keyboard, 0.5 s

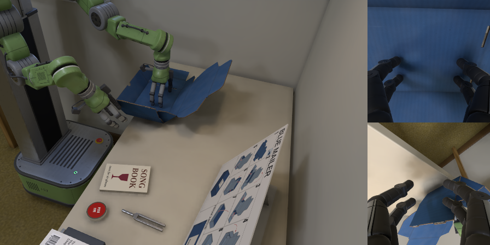R -193 710 810, 48 84 24, -43 -1 90, 50, tips 19 -33 147, 18 33 146, -18 33 147, -18 -33 147. L -47 785 1037, 1 100 -1, 29 0 96, 96, tips 18 56 146, 18 -56 147, -18 -56 147, -18 56 147. Base. Camera 802, 4 67 74, 100 -6 0

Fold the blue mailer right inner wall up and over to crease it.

R> d19 r22 w67 i2 e3 j10 middle 0 -1 0 L> x15 ring 0 -1 0
